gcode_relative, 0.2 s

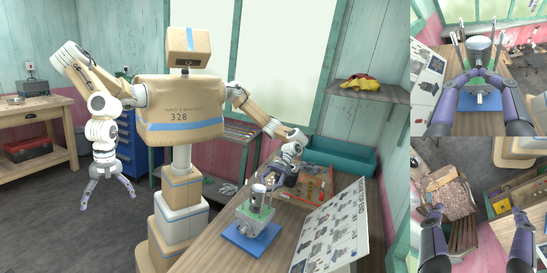R 372 -416 1042, 0 0 -100, 0 100 0, 126, tips 0 -74 146, 0 74 147. L 505 131 1019, 33 -85 -41, -93 -36 1, 0, tips 0 8 146, 0 -7 147. Base. Camera 1056 -476 1519, -81 47 -36, 48 87 6

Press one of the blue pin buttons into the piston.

T2 G91 G1 X0.2 Y-1.0 Z-0.3
T2 M100 (thumb) 0.0 -1.0 -0.8
T2 M100 (index) 0.0 2.8 -2.2
